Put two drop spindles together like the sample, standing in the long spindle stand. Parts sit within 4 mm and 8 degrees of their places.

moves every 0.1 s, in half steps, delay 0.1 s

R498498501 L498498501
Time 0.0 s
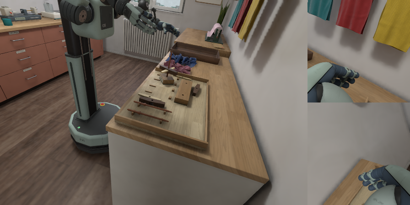C534 R503522421591526534524534409080t513490603i518589604m503590605r489590602e431460476 L535544508545534418412501452080t513510603i518411604m503411605r489410602e481473568

Rm500499500
Ri498500500m500484499r500491501
Ri496500500m500463488r500464495
Ri496500500m501452468r502446473
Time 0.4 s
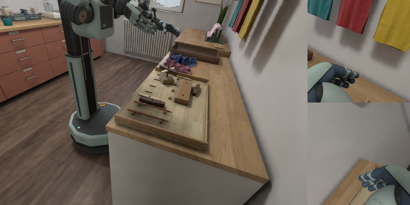C534 R503522421591526534524534409080t513490603i517589604m503581605r489585603e431460476 L535544508545534418412501452080t513510603i518411604m503411605r489410602e481473568

Ri497500500m502463463r502455456
Rm502483472r502478459
Rr501496477
Rm500498494
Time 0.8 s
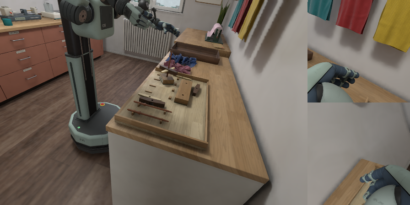C534 R503522421591526534524534409061t513489603i513589604m505537567r491533558e431460476 L535544508545534418412501452080t513510603i518411604m503411605r489410602e481473568

Rm500500496r500500497
R497508495498500505500t500503501i500497501
R498522487497502513500t500505501i500495501
R499540476496504520500t500508501i499492501m500500499
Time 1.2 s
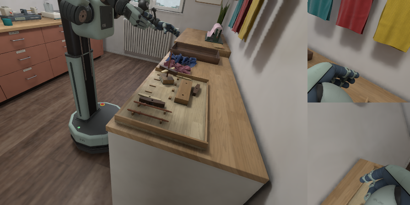C534 R503523420590529533523534409059t513491604i513587604m505537563r491533555e431460476 L535544508545534418412501452080t513510603i518411604m503411605r489410602e481473568

R503554465494506528500t500509497i500491496
R504562462492508533500t500510491i500490491
R504562462492508533500t500511487i500490487
R504564462492508533500t500510489i500491490 L496500502
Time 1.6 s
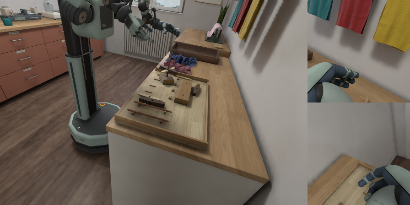C534 R503538411582551527510533406037t513505597i513572597m505537562r491533555e441465475 L536544508545535418412501452080t513510603i518411604m503411605r489410602e481473568

R503564461492508533500t500510493i500491494e539524480
R504562462492506533500t501510497i501490498e530520474
R503564461492506533500t501508499i501490500e532524471
R503564461492508533500t501504500i501495500e535530471
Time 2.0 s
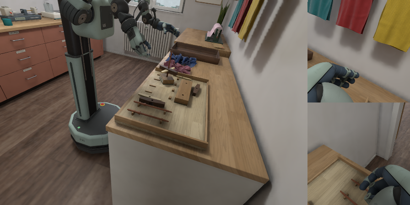C534 R504551403569569521499530404022t514515591i514562591m505537562r491533555e447469471 L535544508545535418412501452080t513510603i518411604m503411605r489410602e481473568

R504564462492508533500t500505500i500496500e537532471
R505562464492508533500t500501500i500499499
R505562462492508533500t499501499i501494498m500500499r500501499
R505566462492506533500t500498500i500499500m500499500r500501500
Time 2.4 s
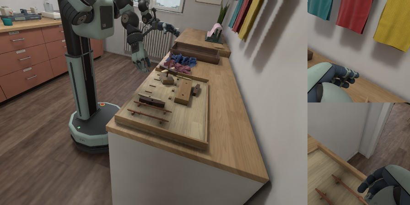C534 R504566394550586513487523404015t514520591i514558591m505537562r491533555e455476465 L535544508545535418412501452080t513510603i518411604m503411605r489410602e481473568

R505566462492506533500t500502500m500500501
R505566462492508533500t500504499i500498500m500500501
R505566462492508533500t501510497i502492497m500500498r500500498
R506566463492506533500t501502500i500501500m500500499r500499500
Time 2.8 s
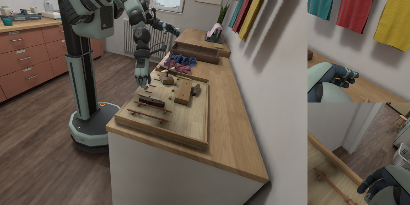C534 R505583384524597506476512404009t514523590i515553590m505536562r491534555e468494459 L535544508545535418412501452080t513510603i518411604m503411605r489410602e481472568

R506564463492506533500i499503501m500501500
R504558467494506528500m500500501
R503546474495506522500r500500501
R502528486495504513500
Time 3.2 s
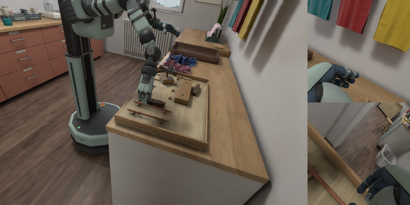C534 R505595377504600501471503404011t515523590i514556591m505537562r491533555e472507454 L535544508545535418412501452080t513510603i518411604m503411605r489410602e481472568

hold
R498498501
hold
hold
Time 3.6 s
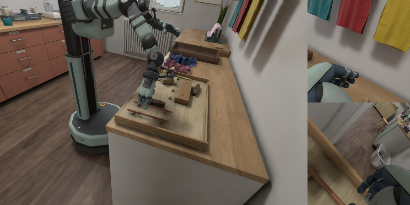C534 R505597376500600500470500405011t515523590i514556591m505536562r491534555e473513452 L535544508545534418412501452080t513510603i518411604m503411605r489410602e481472568

hold
hold
R496498502
hold
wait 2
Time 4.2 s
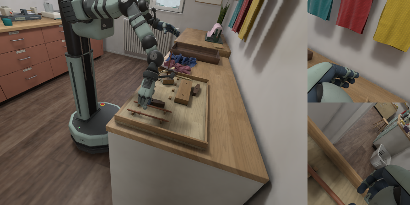C534 R505598376501600500470500405011t515523591i514556591m505536562r491534555e473513452 L535544508545535418412501452080t513510603i518411604m503411605r489410602e481472568

R497508499501500502500
R498522496t500501500i500498500
R496536493t500502499
R496540493500498500500t500501500i500499500
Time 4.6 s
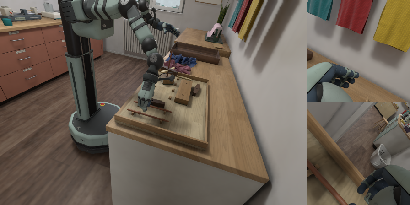C534 R505601375500600500470500405010t515523590i514556592m505536562r491534555e473515451 L535544508545535418412501452080t513510603i518411604m503411605r489410602e481472568

R496538497t500502499i500499499
R498530501500500500500t500504499i501496498m500500499r500500498
R498518501t499500500i500499500m500500501r501500500 L496498502
R496508502t500501500i500498500m500500499r500500499
